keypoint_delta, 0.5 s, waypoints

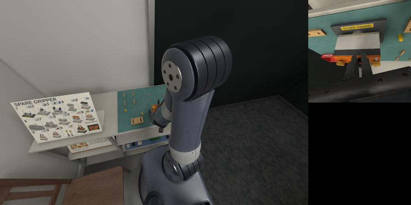R 47 605 391, 5 74 67, -94 26 -22, 10. Base. Head -13 52. Camera 732, 1 79 62, 100 -1 0

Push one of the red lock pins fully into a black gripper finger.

R497500508491503498511497503 B500500500
